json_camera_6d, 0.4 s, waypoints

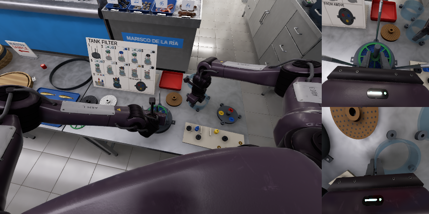R 193 -14 802, 0 52 85, 70 -61 37, 6. L -21 27 704, 13 -22 97, 98 16 -9, 27. Base. Head -17 58. Camera 711, 0 -52 -85
{"right": {"position": [0.193, -0.014, 0.802], "rotation": [-0.712, -0.598, 0.368, 0.702, -0.606, 0.373], "gripper": 0.006}, "left": {"position": [-0.021, 0.027, 0.704], "rotation": [0.137, -0.961, -0.239, 0.982, 0.164, -0.094], "gripper": 0.027}, "base": [0.000, 0.000, 0.000], "head": [-0.295, 1.018]}

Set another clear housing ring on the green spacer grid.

{"right": {"position": [0.192, -0.014, 0.802], "rotation": [-0.713, -0.598, 0.368, 0.702, -0.606, 0.374], "gripper": 0.000}, "left": {"position": [-0.021, 0.027, 0.704], "rotation": [0.137, -0.961, -0.240, 0.982, 0.164, -0.095], "gripper": 0.040}, "base": [0.000, 0.000, 0.000], "head": [-0.295, 1.018]}
